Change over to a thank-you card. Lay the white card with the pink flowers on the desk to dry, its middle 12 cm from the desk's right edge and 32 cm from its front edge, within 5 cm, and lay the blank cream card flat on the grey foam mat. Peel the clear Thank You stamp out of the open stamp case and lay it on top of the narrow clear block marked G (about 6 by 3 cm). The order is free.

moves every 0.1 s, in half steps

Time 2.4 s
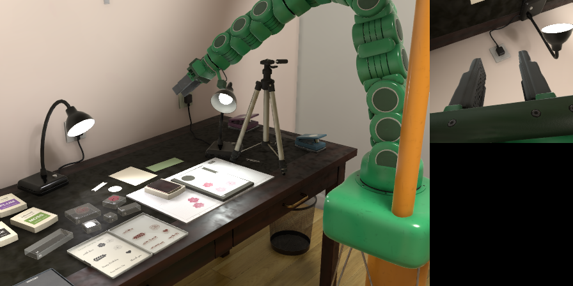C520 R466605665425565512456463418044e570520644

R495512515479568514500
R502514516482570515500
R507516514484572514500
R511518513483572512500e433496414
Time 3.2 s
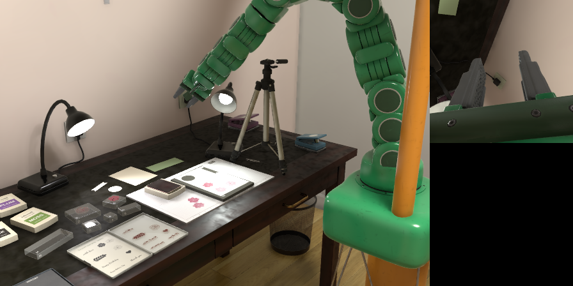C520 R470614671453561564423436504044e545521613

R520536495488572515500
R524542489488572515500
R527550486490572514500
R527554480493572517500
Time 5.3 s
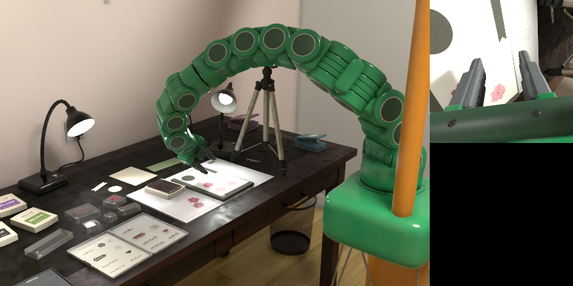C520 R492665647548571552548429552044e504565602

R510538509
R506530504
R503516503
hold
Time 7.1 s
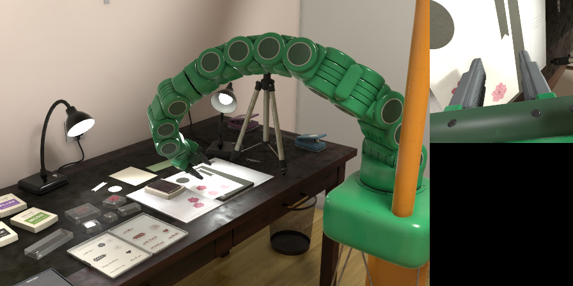C520 R488665638552569551549427548044e499569594

R499484415514500485500
R499494403515502484500
R500496406514502485500
R501494425510500488500
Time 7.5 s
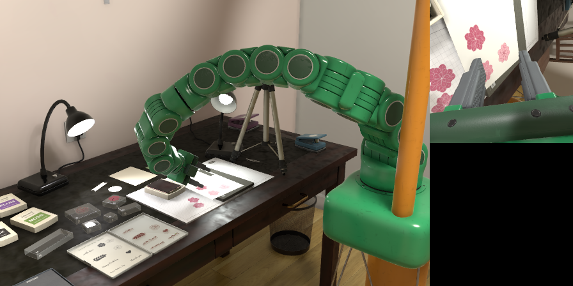C520 R488663618559556558540417540044e493573573

R499496449507500491500
R501498474
hold
hold
hold
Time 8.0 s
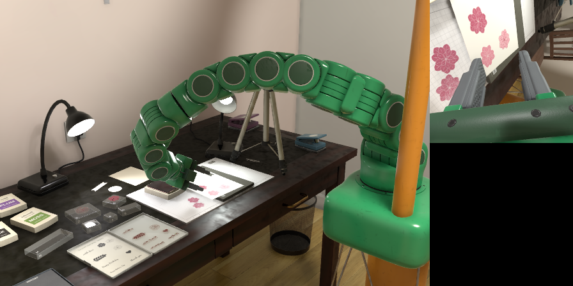C520 R488663613561553559538415538044e492576565

R500522500
R500542500
R500542500502500499500
R500532500
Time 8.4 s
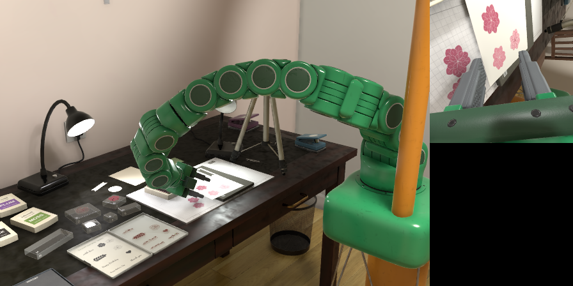C520 R488670613561553559537415537044e490582563

R500518500
hold
hold
R500500500
R501498502
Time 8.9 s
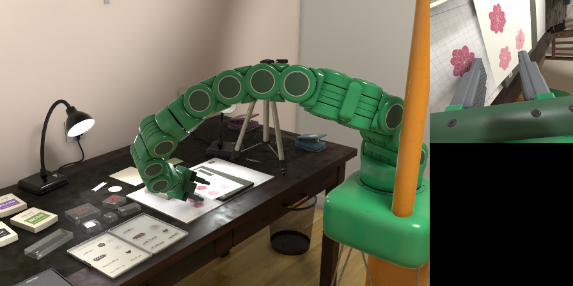C520 R488671613561552560537415537043e490584563

R507498508
R515498514
R516500515
R513502512
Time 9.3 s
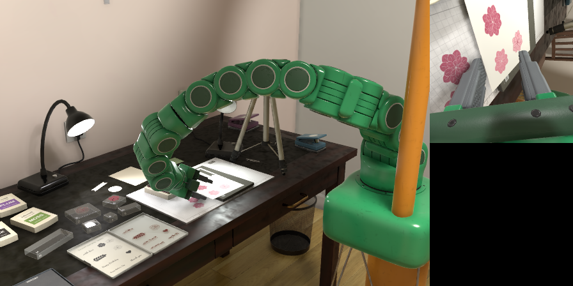C520 R490671615561553560537415537044e491582566

R507500508
R504500505500500500460
R501500502500500500460
R500500500500500500461
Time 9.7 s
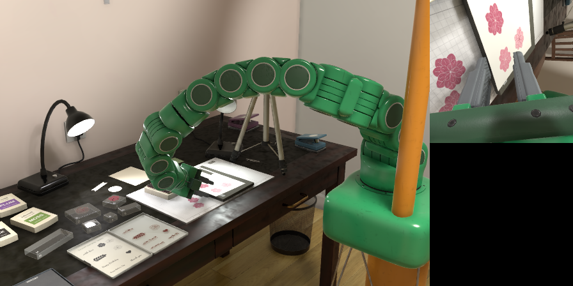C520 R491672616561553559537415537024e491582567

hold
hold
hold
hold
hold
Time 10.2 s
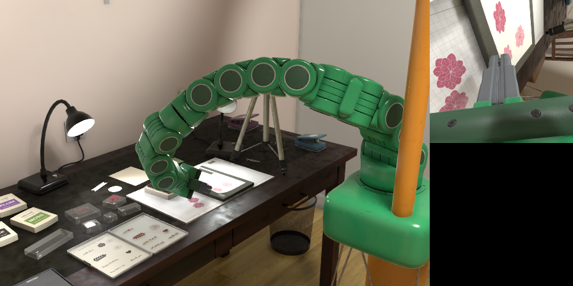C520 R491672616561553559537415537001e491582567

R500468500505500496500
R501438502509500490500
R503432501510500488500
R503442501511500490500
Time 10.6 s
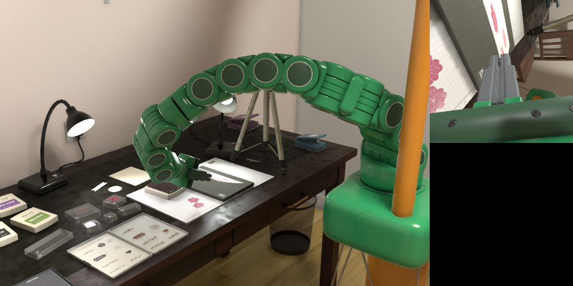C520 R491660616564545562532411532001e491578565

R503466501508500493500
R503488501
hold
hold
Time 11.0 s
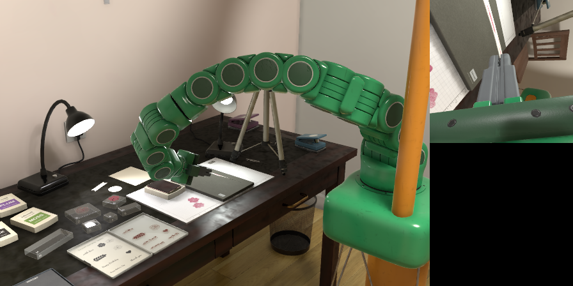C520 R492657617565542563530409530001e491577564

hold
R487482524496496508500
R475464549492492520500
R468454565489490527500
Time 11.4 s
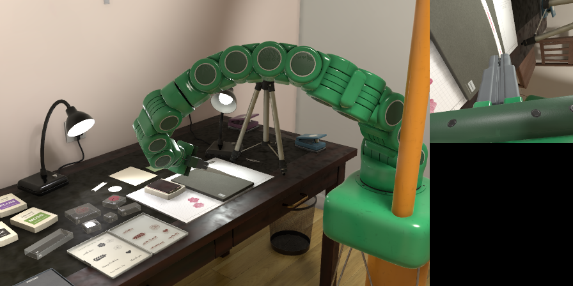C520 R488652624558551564537414534001e493570570

R461446574487488530500
R455442582486486533500
R454436585486484537500
R455434586488482536500
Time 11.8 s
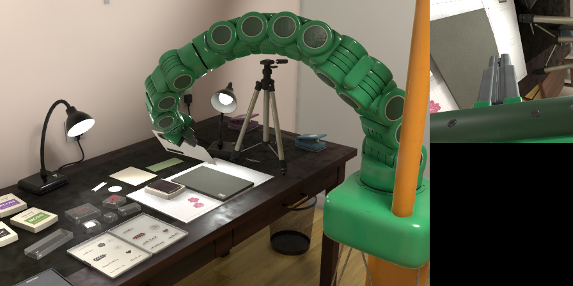C520 R479639642535569563553430548001e505551590

R455434586487482534500
R460432589488482532500
R465434593491478529500
R475434596494476524500
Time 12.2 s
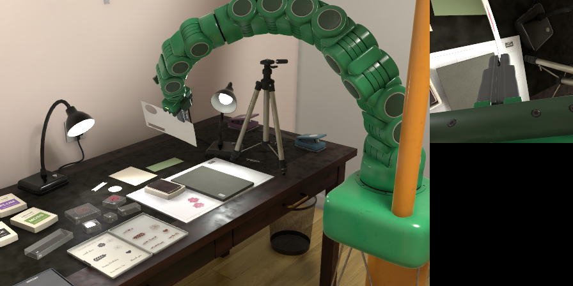C520 R471626659513579560559445559001e520537610

R483436595498474518500
R490434597502470512500
R500434600505468507500
R507438602508466504500
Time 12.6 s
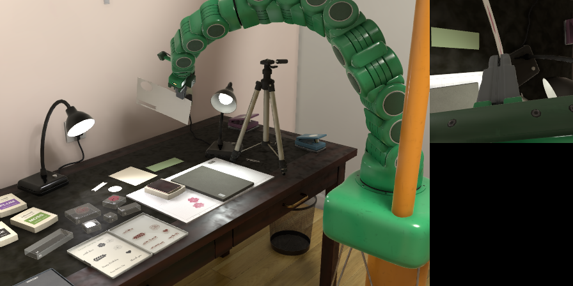C520 R469611683491579561547450572001e534529625

R516438603513464500500e564472560
R523440600517462494500
R530442602520462491500
R535444602522464490500
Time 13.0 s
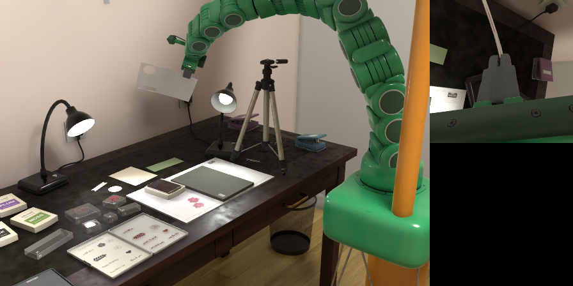C520 R475598706477572565523439576001e547524637

R543448602523464487500
R547456600523466487500
R551460601522470490500
R556464597521474493500
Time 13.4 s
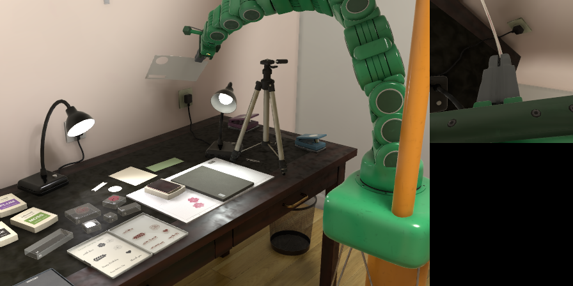C520 R485588728467564570500426567001e562523649

R562468595521476493500
R565474593521480493500
R567478593520484495500
R574482593518486496500
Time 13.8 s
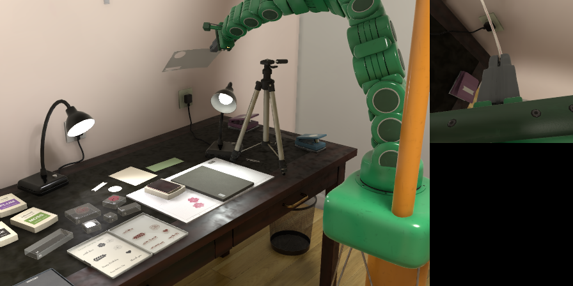C520 R500583748460555573487418555001e577525659

R575486590518488496500
R580492586518492498500
R584498585516492498500
R588508579515492499500
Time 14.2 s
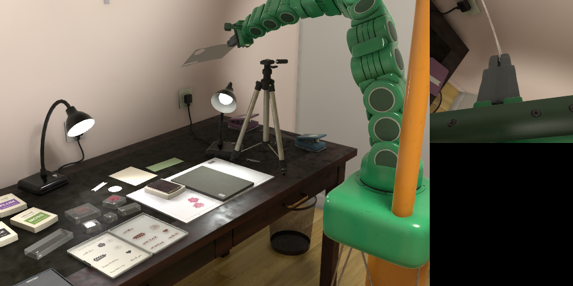C520 R515582765456548576481413545001e590529668

R590518572515492499500
R589532559515488499500
R592546548510486499500
R589560528508484499500
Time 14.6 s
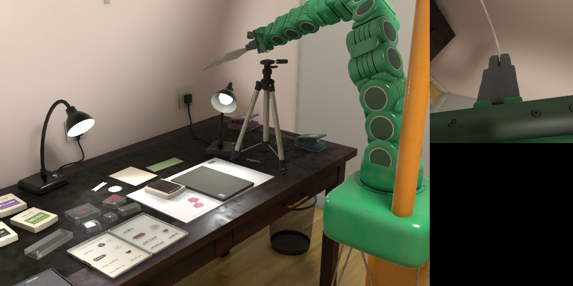C520 R537590779449541576476409534001e605534676

R589580511506482498500
R575588490502480499500
R566594476499480498500e569538520
R560598466497482497500e564536518
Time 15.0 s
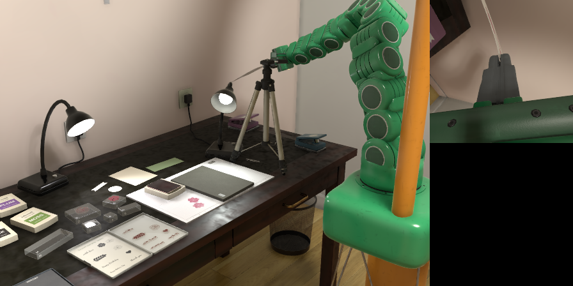C520 R554610776440541569471409528001e623545681

R550598456495480498500e559538515
R549598453495480498500e556540514
R546600450495480498500
R546602450492480496500
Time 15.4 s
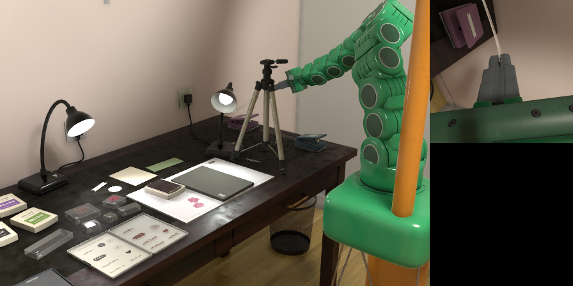C520 R565631766432543559466410526001e637556683

R547598453492482496500
R544598457492484494500
R538598463490486491500
R530590470492490488500
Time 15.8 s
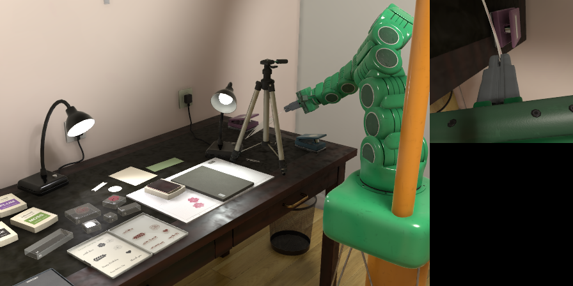C520 R574652757428550548458413527001e645565687

R522578479491494486500
R520578484488496483500
R517576488488498483500
R513568489489500483500
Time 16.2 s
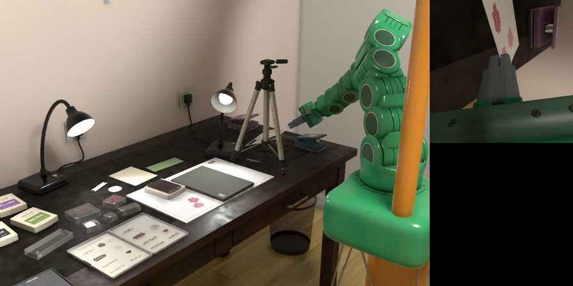C520 R578669754433561542448421533001e643571692

R512558492490500484500
R509536495494500489500e478504516
R506514498
hold
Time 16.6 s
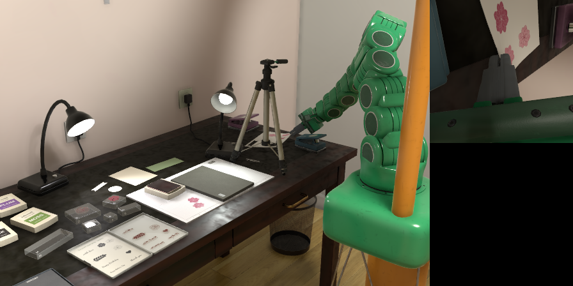C520 R580676753437567540444425536001e640573695

hold
R500498500500500500522
R500496500
hold
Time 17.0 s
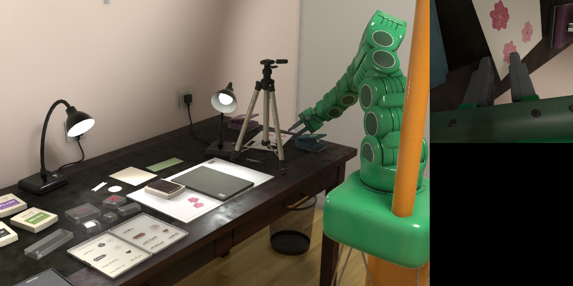C520 R580675753437567540444425536023e640573695

R500496500
R505494496
R510492492
R508494493
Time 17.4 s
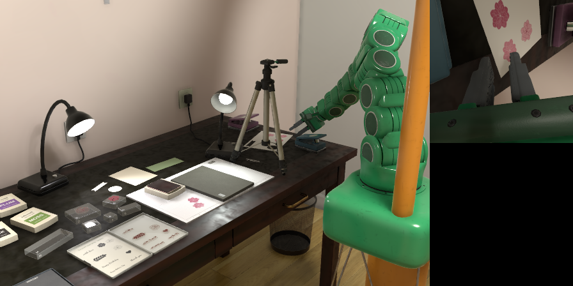C520 R581674752437567540444425536023e641571694

hold
hold
hold
R504468499497500497500
R506436494495500493500
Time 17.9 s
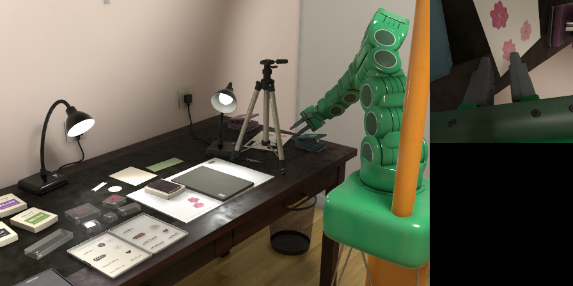C520 R582671752438567540443426536023e640568693

R508418474494498489500
R508410450493496487540
R509422425492494490540
R506434404493490492540e476410432
